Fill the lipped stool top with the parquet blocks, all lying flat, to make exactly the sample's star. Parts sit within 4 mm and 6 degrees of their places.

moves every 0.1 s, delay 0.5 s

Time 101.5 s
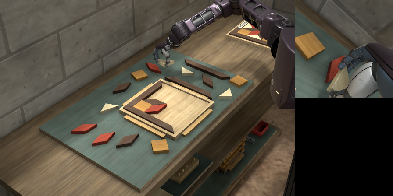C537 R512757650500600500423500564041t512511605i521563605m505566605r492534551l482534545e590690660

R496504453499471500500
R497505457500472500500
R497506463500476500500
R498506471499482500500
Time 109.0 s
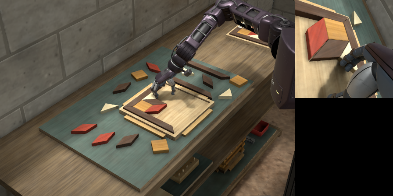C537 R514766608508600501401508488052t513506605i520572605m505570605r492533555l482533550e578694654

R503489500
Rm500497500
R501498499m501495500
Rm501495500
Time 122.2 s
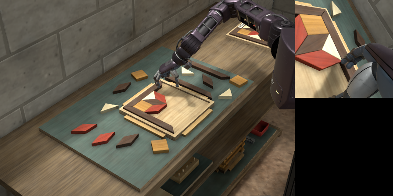C537 R515759619507600498403507522063t513501604i520578605m505577605r491534555l482533549e583692657

R471506537503528502500
R475507531502524502500
R481508523502518502500
R487508515502512501500
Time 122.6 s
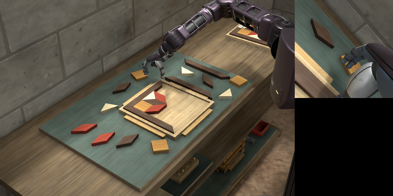C537 R501758636503600498421504561064t513501604i520578605m505578605r491534555l482533549e575691653

R493506508501507500500
R498502503
hold
R501499500501500501500
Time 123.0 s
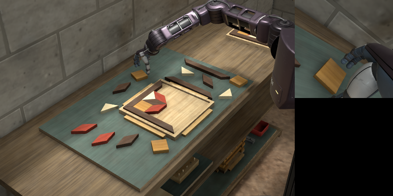C537 R491761648501600499444501583064t513501604i520578605m505578605r491534555l482533549e567693647

hold
hold
R502507499
R502515499e498505497
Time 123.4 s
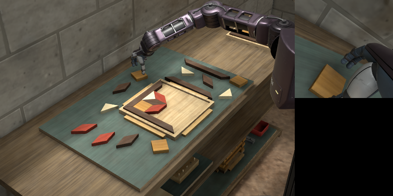C537 R488763651500600500451500587064t513501604i520578605m505578605r491534555l482533549e563696643

R501517499e495506495
R500513498
R501509498
R501506499
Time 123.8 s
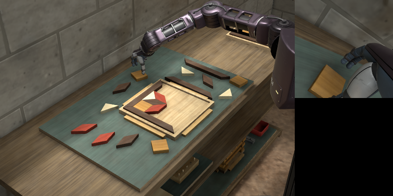C537 R488764652500600501451499587064t513501604i520578605m505578605r491534555l482533549e563696643

hold
hold
hold
hold
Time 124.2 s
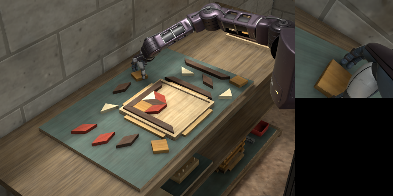C537 R488770651500600501451499587064t513501604i520578605m505578605r491534555l482533549e561698641

hold
hold
R502498499
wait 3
R500500499t500506500i500490500m500495500l501499501
hold
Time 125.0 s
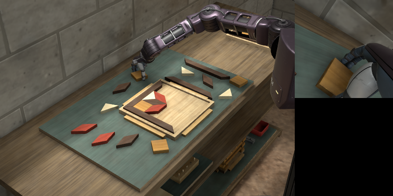C537 R488771651500600501451499587064t513501604i520578605m505578605r491534555l482533549e561699641

Ri500495500m500495500
Rt500501500i500501500m500495500
Rm500495500
Rt500504500i499497500m500499500
Rt500510500i499495500m500498500r500500498l500500498
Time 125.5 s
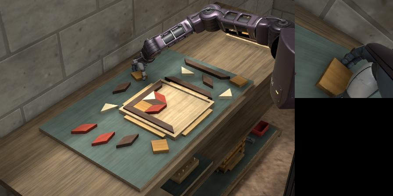C537 R488771651500600501451499587058t513504604i520573605m505575605r491534555l482533550e561699641

Rt500515499i499493499m500496499
R501495499499500500500t501513499m500495499r500500497
R501489499t501513499i500492499m500493499l501500498
R501479499i500492500r500500498
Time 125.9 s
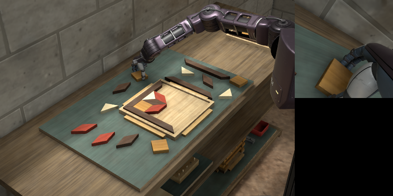C537 R488771651500600501451499587053t513505604i520571605m505571605r491534555l482533550e561699641

R501473498500499500500r500500498l501501498
R505476494500493500500
R511484488500486500500m500494499r500500498l500500498
R518491482500479500500
R522493477500474500500r500500498l500500498
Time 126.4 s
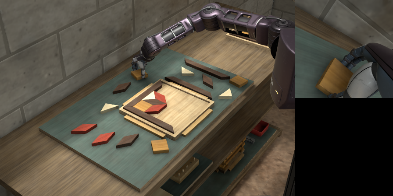C537 R488767651500600500451500587051t512507604i520570605m505571605r492534552l483533547e562697642

R524496475500471500500e527492519
R523497474500470500500e526494516
R523497474499470500500
R523496475499471500500r500501499l500501499
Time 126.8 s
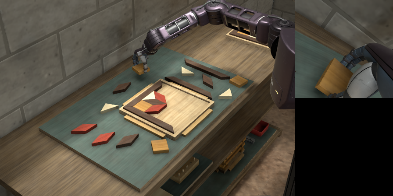C537 R491760648500600500440500580051t512507604i520570605m505571605r492534550l483533545e566694646

R521495478500474500500
R516495482500479500500
R511496487499486499500
R507498491499491499500r500501499l500501500
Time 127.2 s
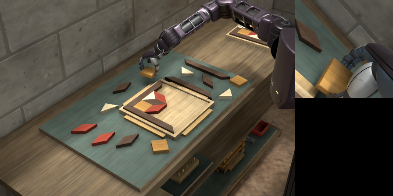C537 R500758638500600500413500549051t512507604i520570605m505571605r492533549l482533544e577691654

R504499495500495500500
hold
R501499499500500500500
hold
